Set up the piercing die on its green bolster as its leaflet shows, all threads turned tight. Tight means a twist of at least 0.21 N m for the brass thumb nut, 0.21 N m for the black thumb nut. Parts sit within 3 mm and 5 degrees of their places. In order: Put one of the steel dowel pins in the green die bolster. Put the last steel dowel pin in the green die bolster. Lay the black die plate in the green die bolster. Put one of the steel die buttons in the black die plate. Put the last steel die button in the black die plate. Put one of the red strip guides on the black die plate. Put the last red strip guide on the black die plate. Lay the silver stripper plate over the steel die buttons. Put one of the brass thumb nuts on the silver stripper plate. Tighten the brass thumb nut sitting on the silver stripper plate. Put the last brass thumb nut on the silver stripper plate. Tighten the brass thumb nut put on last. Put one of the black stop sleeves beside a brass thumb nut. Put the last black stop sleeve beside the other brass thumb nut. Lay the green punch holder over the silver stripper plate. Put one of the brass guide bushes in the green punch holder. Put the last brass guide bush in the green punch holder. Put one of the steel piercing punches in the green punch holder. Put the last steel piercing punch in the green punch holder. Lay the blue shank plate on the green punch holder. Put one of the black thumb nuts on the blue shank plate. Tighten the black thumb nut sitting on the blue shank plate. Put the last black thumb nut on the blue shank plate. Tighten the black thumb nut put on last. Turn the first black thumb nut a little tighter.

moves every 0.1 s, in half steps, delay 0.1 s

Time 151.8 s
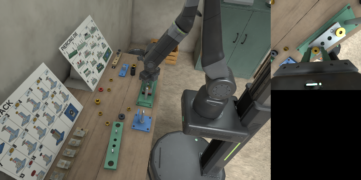C544 R526680438500600501567499574035e555536415

R501500502500468500500
R502498499500486500500
hold
hold
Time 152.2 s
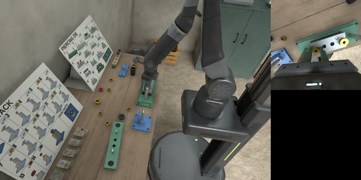C544 R526680438499600500544500590027e555536415

hold
R504498500500500500500
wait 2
R506498501500530500500
R506498501500562500500
R504498500500588500500
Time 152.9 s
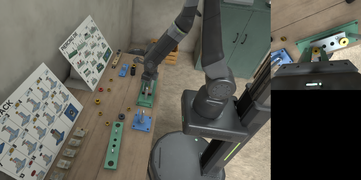C544 R526680438499600501550500587027e555536415

R504498500500606500500
R504498500500616500500
R503498501498618501500
R502498499498616501500
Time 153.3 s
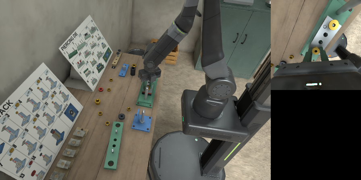C544 R526680438500600501595500530027e555536415

R502498499500616500500
R502498499501616502500
R500498500501614502500
R500500500501614502500
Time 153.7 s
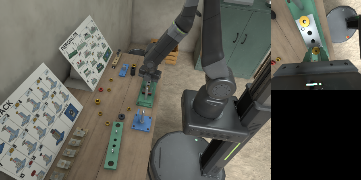C544 R527680438500600500590500456027e555536415

R498500501501616502500
R498500501501616502500
R498500501501614502500
R497500502501614502500
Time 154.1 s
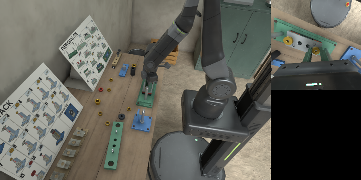C544 R527680438500600500515500401027e554536415

R497500502501616502500
R498500504501616502500
R498498504501616502500
R498498504501616502500
